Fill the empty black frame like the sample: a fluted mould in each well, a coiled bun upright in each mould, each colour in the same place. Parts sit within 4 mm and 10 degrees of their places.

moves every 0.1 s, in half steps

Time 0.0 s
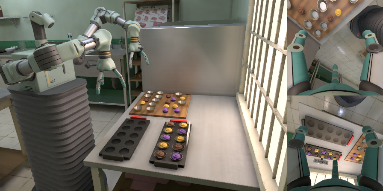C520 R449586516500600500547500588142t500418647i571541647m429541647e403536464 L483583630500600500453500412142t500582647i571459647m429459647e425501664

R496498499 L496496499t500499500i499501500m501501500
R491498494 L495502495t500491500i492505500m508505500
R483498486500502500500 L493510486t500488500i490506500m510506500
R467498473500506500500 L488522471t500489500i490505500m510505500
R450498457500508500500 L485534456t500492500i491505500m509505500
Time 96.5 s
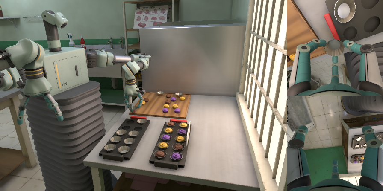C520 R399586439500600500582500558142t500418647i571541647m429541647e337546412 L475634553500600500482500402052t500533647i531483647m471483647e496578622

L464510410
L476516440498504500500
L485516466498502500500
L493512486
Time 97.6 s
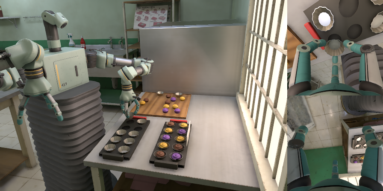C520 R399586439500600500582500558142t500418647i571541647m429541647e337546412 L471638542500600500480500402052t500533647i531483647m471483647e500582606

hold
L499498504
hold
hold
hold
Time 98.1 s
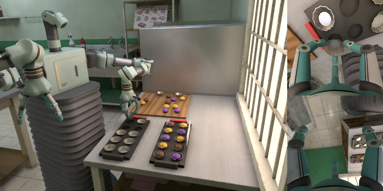C520 R399586439500600500582500558142t500418647i571541647m429541647e337546412 L471638542500600500480500402052t500533647i531483647m471483647e500582606

L500514502
L500530500
L500544500
L500544500500500500500
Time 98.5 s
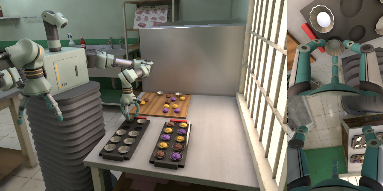C520 R399586439500600500582500558142t500418647i571541647m429541647e337546412 L471643542500600500480500402052t500533647i531483647m471483647e499585606

L498534502
L498522502t500496499i495502499m505502499
L498510502t500499500i498501500m502501500
Lt500501500i501500500m499500500
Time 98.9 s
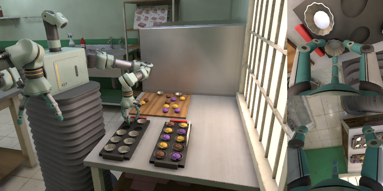C520 R399586439500600500582500558142t500418647i571541647m429541647e337546412 L471647542500600500480500402053t500533647i531482647m470483647e498588606

Lt500502500i502499500m498499500
Lt500504500i503498500m497498500
Lt500504500i503498500m497498500
L500498502t500504500i501499500
hold
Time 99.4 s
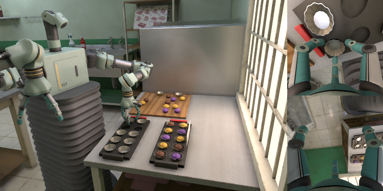C520 R399586439500600500582500558142t500418647i571541647m429541647e337546412 L471648542500600500480500402061t500538647i534480647m467481647e498588606

hold
hold
L500484502
L499468504t500502500i502499500m498499500
L502444509
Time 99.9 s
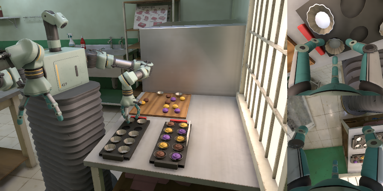C520 R399586439500600500582500558142t500418647i571541647m429541647e337546412 L471644542500600500480500402064t500540647i535480647m466480647e498587606

L510432522
L527436555500498500500
L542452591500496500500
L555474616500494500500
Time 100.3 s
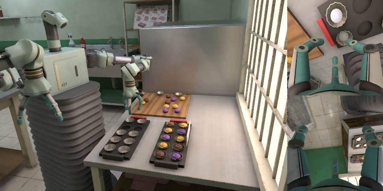C520 R399586439500600500582500558142t500418647i571541647m429541647e337546412 L477634552500600500482500402066t500541647i536479647m465480647e498579616

L559488625
L561496626500496500500
L559498625502496500500
L560498623502496500500
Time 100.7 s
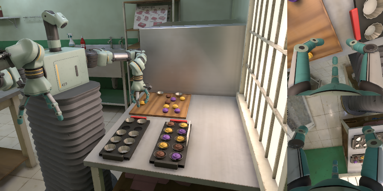C520 R399586439500600500582500558142t500418647i571541647m429541647e337546412 L488634575500600500484500401066t500541647i536479647m465480647e487572642

L560498621500496500500
L560498621500496500500
L560498623500494498500
L560496623
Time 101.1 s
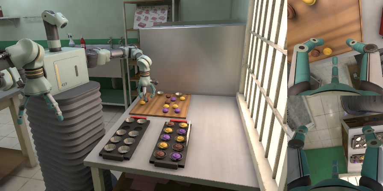C520 R399586439500600500582500558142t500418647i571541647m429541647e337546412 L499634596500600500487500401066t500541647i536479647m465480647e473566659

L560496623500496498500
L558496623500496500500
L558498623500496500500
L558498623500496500500
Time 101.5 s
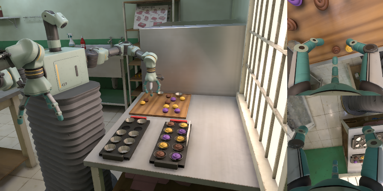C520 R399586439500600500582500558142t500418647i571541647m429541647e337546412 L509634618500600500490500401066t500541647i536479647m465480647e462561668

L560498623500496498500
L560498621500496498500
L558500619502494498500
L551504605
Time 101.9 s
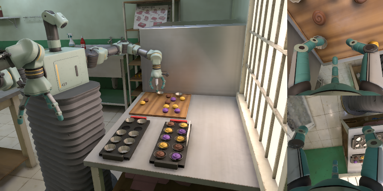C520 R399586439500600500582500558142t500418647i571541647m429541647e337546412 L520634640500600500493500400066t500541647i536479647m465480647e458559670

L542510589
L528514561500498500500
L517516536
L505510515
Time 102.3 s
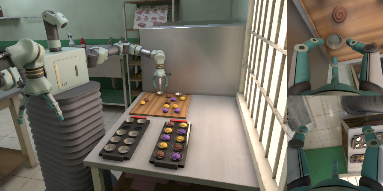C520 R399586439500600500582500558142t500418647i571541647m429541647e337546412 L526637651500600500494500400066t500541647i536479647m465480647e460560669

hold
hold
hold
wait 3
L497496497
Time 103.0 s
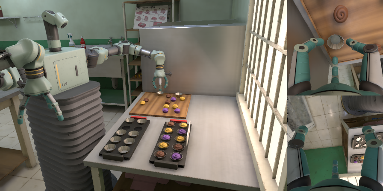C520 R399586439500600500582500558142t500418647i571541647m429541647e337546412 L526637651500600500494500400066t500541647i536479647m465480647e460560669

hold
hold
hold
L496510499
L496524499
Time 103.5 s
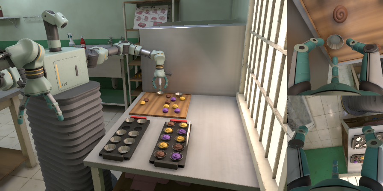C520 R399586439500600500582500558142t500418647i571541647m429541647e337546412 L526638651500600500494500400066t500541647i536479647m465480647e460560669

L496538499
L498540500
L498532500
L498520500
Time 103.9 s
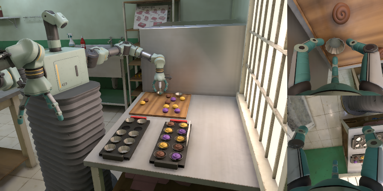C520 R399586439500600500582500558142t500418647i571541647m429541647e337546412 L525645651500600500494500400066t500541647i536479647m465480647e461561668

L498508500
hold
hold
Lt500495500i496502500m504502500
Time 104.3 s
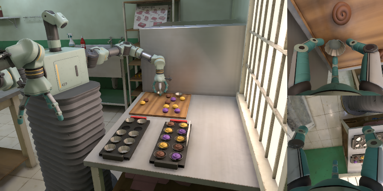C520 R399586439500600500582500558142t500418647i571541647m429541647e337546412 L525646651500600500494500400066t500541647i536479647m465480647e462562668

Li495503500m505503500
Lt500494500
Lt500494500i495503500m505503500
Li495503500m504503500
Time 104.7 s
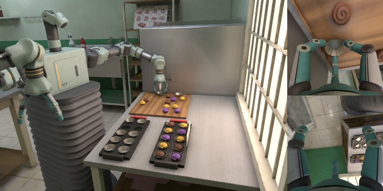C520 R399586439500600500582500558142t500418647i571541647m429541647e337546412 L525646651500600500494500400053t500534647i530482647m470482647e462562668

Lt500497499i496502499m504503499
Lt500496498i494503498m506504498
hold
Lm506503498
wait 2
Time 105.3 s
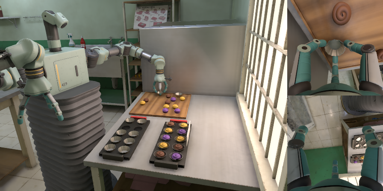C520 R399586439500600500582500558142t500418647i571541647m429541647e337546412 L525646651500600500494500400052t500534646i530483647m470483647e462562668

L498484502
L496468499
L494446491
L489434475500498498500
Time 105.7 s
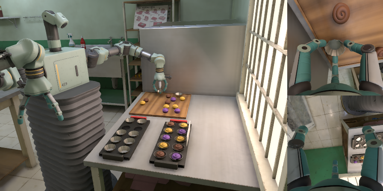C520 R399586439500600500582500558142t500418647i571541647m429541647e337546412 L525642651500600500494500400052t500534646i530483647m470483647e461561669

L480440441500494500500e492498507
L468456409500492500500e502504500
L463476386500492500500e514510493
L458488379500492500500e523510487
